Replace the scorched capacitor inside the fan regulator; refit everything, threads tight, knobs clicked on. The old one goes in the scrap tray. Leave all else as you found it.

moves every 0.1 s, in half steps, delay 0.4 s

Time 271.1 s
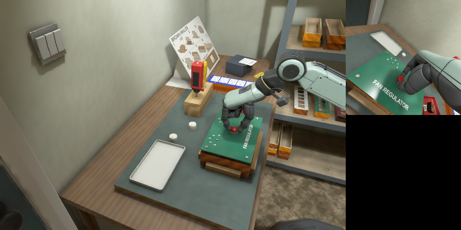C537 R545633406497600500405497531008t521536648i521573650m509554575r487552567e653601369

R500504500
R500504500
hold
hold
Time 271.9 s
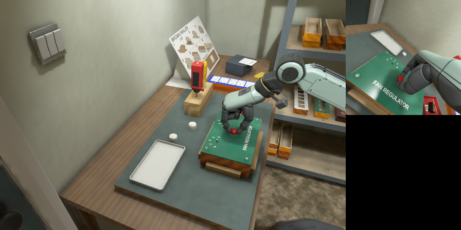C537 R545635406497600500405497531008t521536649i522573650m509554575r487552567e653601369

R500502500t500518495i502486495m500500501
Rt499505500i501499500m499496513r500500501
Rt499485503i501524503m498507547r500499504
R500500500t499464502i504541501m498544568r500497507
Rt499460499i505536500m500572556r500499508
R500500500t501469497i507527497m502562526r500499507
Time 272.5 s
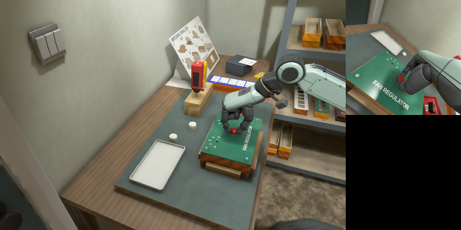C537 R545635406497600500405497531008t520536649i522573651m508554576r487552567e653601369

Rt500481496i506516497m502532504r500499506
Rm501511500
hold
hold
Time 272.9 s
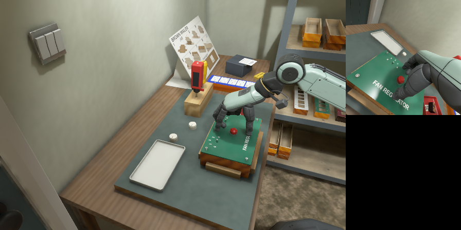C537 R545635406497600500405497531089t519501651i526612652m507605649r487550575e653601369

R500468503t500507501i500497500m500496499
R498436509t500511501i500494500m500492499
R488422527t500513501i500492500m500490500
R479420543t500511500i500492499m500490500
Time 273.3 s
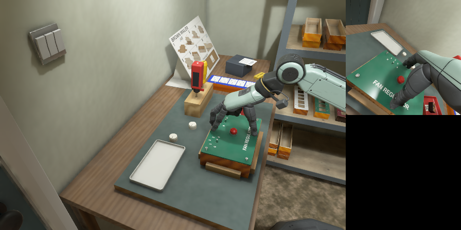C537 R545635406497600500405497531115t519487648i531624650m508625650r487548580e654601369

R475420557t500511500i500492499m500489500
R471422565t500511500i500491500m500489500
R471426565t500511500i500490500m500489500
R473428566t500510500i500490500m500489500
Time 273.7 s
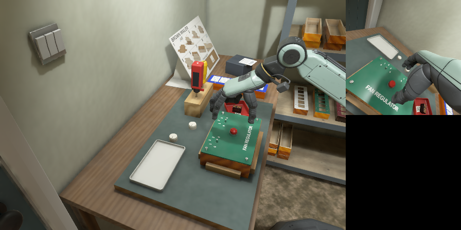C537 R544621410497600500405497531097t519500649i531615651m508616650r487548580e648601371

R470434572t500503500i500489500m500495500
R467442577t500502500i500496500m500495500
R464454582501504498500t500497500i500501500m500499500
R463466587501506498500t500504500i500499500m500497500r500500499
